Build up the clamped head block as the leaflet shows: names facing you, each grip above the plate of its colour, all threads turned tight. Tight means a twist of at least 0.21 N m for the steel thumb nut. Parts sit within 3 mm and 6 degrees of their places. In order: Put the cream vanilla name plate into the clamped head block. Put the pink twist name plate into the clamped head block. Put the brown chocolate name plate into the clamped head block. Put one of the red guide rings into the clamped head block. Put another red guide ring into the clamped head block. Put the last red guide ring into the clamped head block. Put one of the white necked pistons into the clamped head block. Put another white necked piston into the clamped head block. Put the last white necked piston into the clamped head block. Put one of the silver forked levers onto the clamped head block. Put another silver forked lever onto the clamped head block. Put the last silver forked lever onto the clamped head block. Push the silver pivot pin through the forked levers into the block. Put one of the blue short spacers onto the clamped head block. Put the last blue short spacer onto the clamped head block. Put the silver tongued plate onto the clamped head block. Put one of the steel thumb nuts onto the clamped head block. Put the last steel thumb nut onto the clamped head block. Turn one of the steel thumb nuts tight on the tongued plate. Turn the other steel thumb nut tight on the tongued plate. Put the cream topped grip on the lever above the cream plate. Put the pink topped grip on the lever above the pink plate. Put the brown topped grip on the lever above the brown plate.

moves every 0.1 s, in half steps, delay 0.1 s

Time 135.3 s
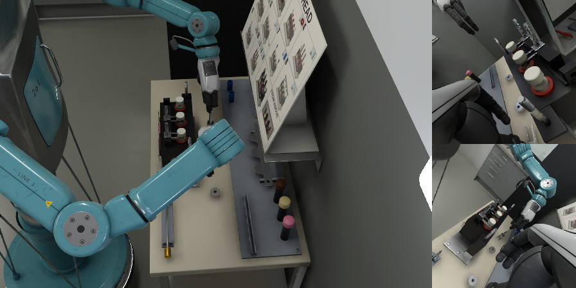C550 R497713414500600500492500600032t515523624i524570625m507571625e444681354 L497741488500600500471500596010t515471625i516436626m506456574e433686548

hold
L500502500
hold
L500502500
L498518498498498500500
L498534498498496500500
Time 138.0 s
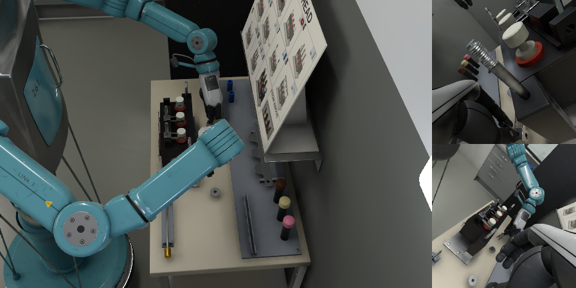C550 R497713414500600500492500600032t515523624i524570625m507571625e444681354 L499754489500600500464500593000t515463625i516444626m506456572e431692545

L500468500
L500464500m500500497
L500462500
L500470500m500500497
hold
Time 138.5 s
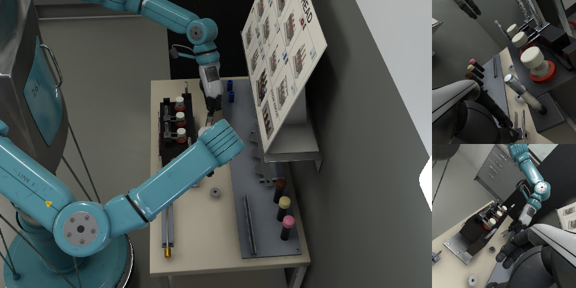C550 R497713414500600500492500600032t515523624i524570625m507571625e444681354 L499745489501600500464500593000t515463625i516444626m506456568e431689547

Lm500500497
hold
hold
R493512491500514500500 L494480499500484502500
R485526479500530500500 L486458498499466504500e488480535
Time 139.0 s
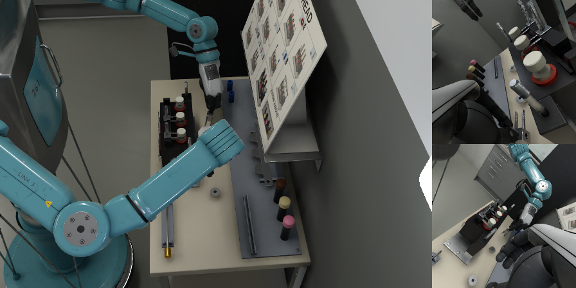C550 R497713414500600500493500600032t515523624i524571625m507571625e444681354 L499744489500600500463500593000t515463625i516444626m506456565e431688548

R475540468500544500500 L478436497499450506500
R468548460500556500500 L475422494497440506500
R466554458502562500500 L473418494497434508500
R466554456502562500500 L473416494497432508500
R468554457500560500500 L470418495499432508500
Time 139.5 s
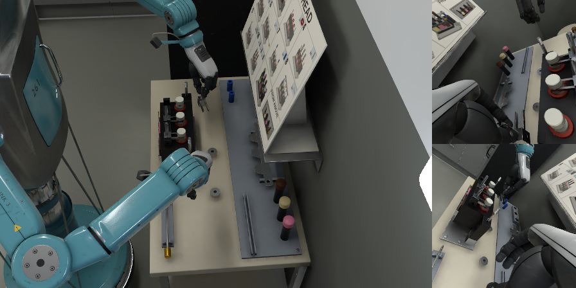C550 R490726404500600500540500592032t515523624i524571625m507571625e429686340 L492726488496600498422498563000t515463625i516444626m506456565e428682558

R466554458500560500500 L468420495499432508500
R466554458500562500500 L459434493497432508500
R466554458500562500500 L447454490497432508500
R466554458500562500500 L431476487495432507500
R468554459500562500500 L419496485495432507500e517514470
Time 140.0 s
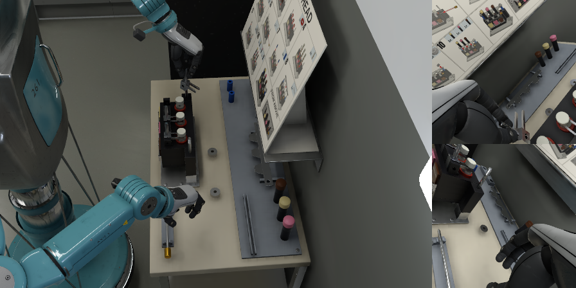C550 R481740393500600499583501556032t515523624i524571625m507571625e412685329 L481709486494599491400494506000t515463625i516444626m506456565e430678557

R468554459500562500500 L416514483495432507500e522512465
R470556459500558500500e464518498 L420526483495434505500e524504461
R476558470500544500500 L428540485495438505500e524498463
R486556484500526498500 L441550489495446505500e527480468
R493546493500512500500 L470544495497466504500e523470483
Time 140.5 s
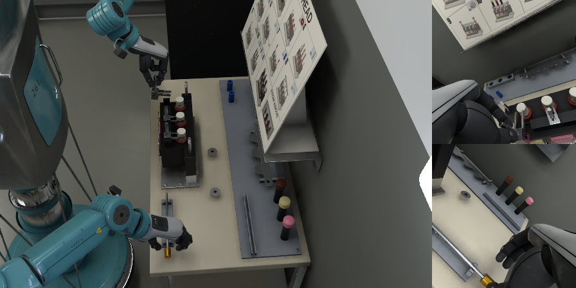C550 R474755383500600500599500511032t515523624i524571625m507571625e401689327 L460714481499598482414490449000t515463625i516444626m506456565e435680549

R498534498 L496532499e513474496
R500518500 L504516501e504486501
R500506500 Le500496500
L500500500
R500500500
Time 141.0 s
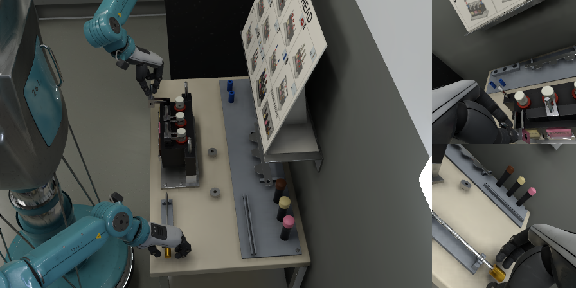C550 R473761383500600500600500508032t515523624i524571625m507571625e400693329 L459720481500598481420489441000t515463625i516444626m506456565e438676547

Rt500503500i500498500m500497500
Rt500505500i500496500m500495500
Ri500495500m500495500
Rt500504500i500495500m500495500
Rt500503500i500495500m500495500
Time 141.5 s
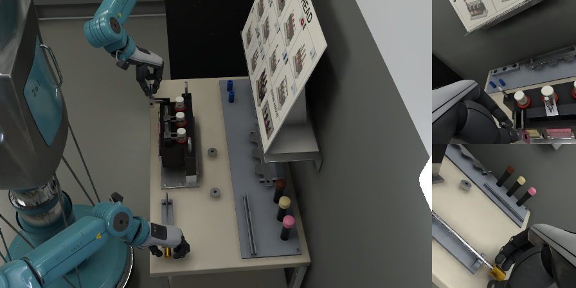C550 R473761383500600500600500508024t515528624i524566625m507566625e400693329 L459720481500598481420488441000t515463625i516444626m506456565e438676547

Rt500503500i500495500m500495500
Rt500503500i500495500m500494500
Rt500504500i500495500m500494500
Ri500495500m500494500
Rt500499500i500495500m500499499
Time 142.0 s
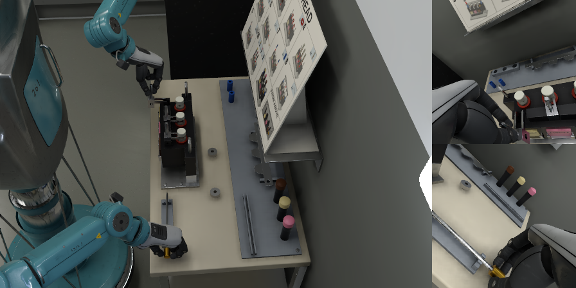C550 R473761383500600500600500508014t516531624i524560625m507559626e400693329 L459720481500598481420488441000t515463625i516444626m506456565e438676547

Rt500505499i499498499m499497498
Rt501513496i499495498m499494497
Rt502521493i498492497m499490496 L500500500
Rt502521492i498491496m499490495
Rt502521493i498490496m499489495
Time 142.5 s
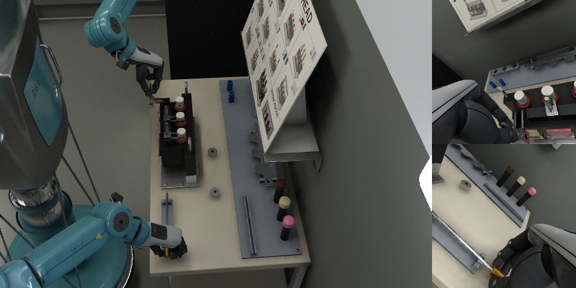C550 R473761383500600500600500508011t516532624i524558625m506558626e400693329 L459720481500598481420488441000t515463625i516444626m506456565e438676547

R500494500 L500504500498500498500e499494504
R500486500 L500510500496502497500e499490508
R500478500 L500510502e499490508
R500474500 L500506502e501488504
R500472500 L500502502e504484503
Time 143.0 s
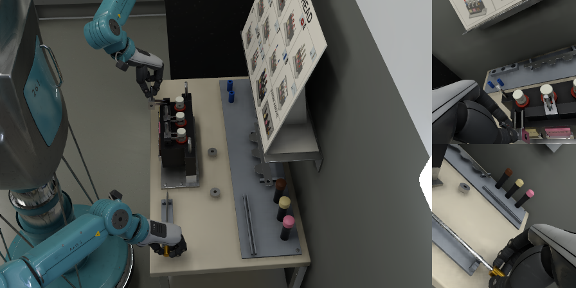C550 R473758383500600500600500509010t515532624i523558625m506557625e400692329 L459722481501598480419489442000t515463625i516444626m506456565e438674548

R500474500 L499502504502500500500e506480503
R500484500 L500502502506500501500e510482489
L501502496512502500500e519482473
L502504490520502501500e527476458
L502504488522502501500e530470450
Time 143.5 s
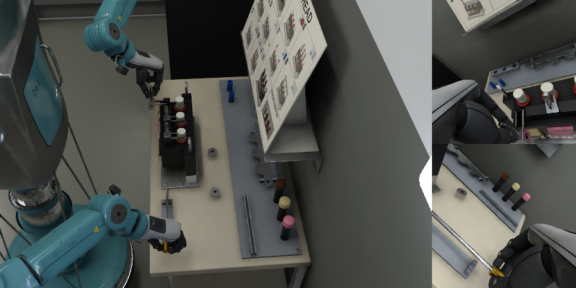C550 R473754383499600500600501508010t515532624i523558625m506557625e400689327 L459723481500599486419492442000t515463625i516444626m506456565e440670546

L501502492514500502500e519478467
hold
hold
L500498500
hold
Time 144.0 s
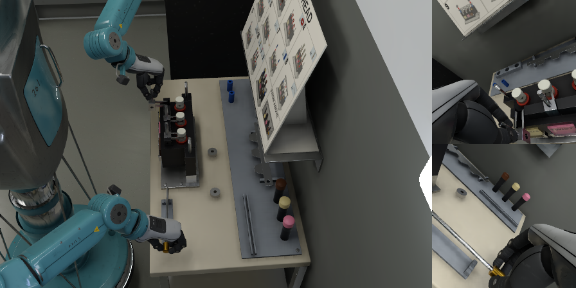C550 R473754383500600500600500508010t515532624i523558625m506557625e400689327 L459723480499600495419496442000t515463625i516444626m506456565e444666540

L509500497504500499500
L516502499508500499500e509484483
L524502500e508474487
Rt501520493 L526502502e505474497
L520500501500500500500e502480498
